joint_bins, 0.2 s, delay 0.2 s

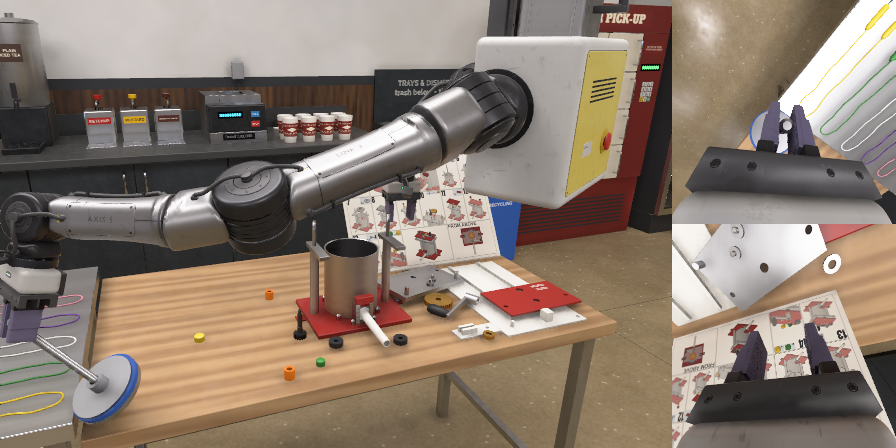R joints 93 35 -124 118 75 -61 124, 408 -152 190, 0 0 -100, 61 79 0, 48. L joints 46 63 -33 43 48 -79 -117, 462 793 228, -1 33 -94, 100 -1 -2, 14. Torso joints 435. Base. Camera -325 1005 631, 61 -73 -33, -77 -64 1

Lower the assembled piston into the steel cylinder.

128 128 128 128 128 128 128 131 117 137 131 160 138 114 134 1 128 128 128 128
